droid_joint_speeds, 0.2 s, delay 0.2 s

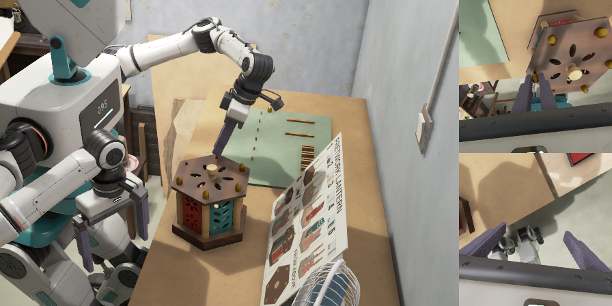R joints 99 74 -74 129 -72 107 -91, 319 -299 148, 0 0 -100, -50 -87 0, 128. L joints 112 19 -98 73 128 -104 65, 432 82 193, -34 -4 -94, 14 -99 0, 15. Torso joints 266. Base. Camera 735 -1008 948, -20 80 -56, 96 27 4

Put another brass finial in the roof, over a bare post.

[0.00, 0.00, 0.00, 0.00, 0.00, 0.00, 0.00, 0.00, -0.04, 0.01, -0.01, 0.03, -0.03, 0.04, 0.00, 1.00, 0.000, 0.000, 0.000, 0.00]
